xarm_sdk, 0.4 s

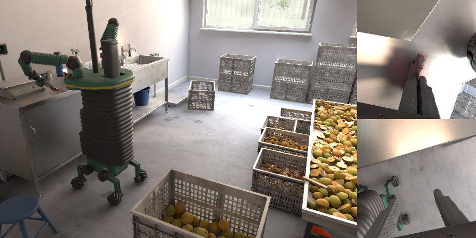R 353 -468 1052, 1 0 -100, -1 -100 0, 59. L 512 93 950, 1 -73 -69, 2 -69 73, 3. Base. Camera -1628 1630 1663, 43 -81 -39, -88 -48 1
right.set_servo_cartesian([353.3, -468.4, 1052.2, 179.9, -0.4, -0.7])
right.set_gripper_position(460)
left.set_servo_cartesian([512.2, 92.6, 949.8, 133.4, 0.5, 1.4])
left.set_gripper_position(26)
base.move(0.0, 0.0, 0.0)

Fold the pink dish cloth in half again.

right.set_servo_cartesian([353.2, -468.9, 1052.0, 180.0, -0.3, -0.7])
left.set_servo_cartesian([510.0, 142.2, 917.5, 133.8, 0.4, 1.4])
left.set_gripper_position(0)
base.move(0.1, 0.0, 0.0)
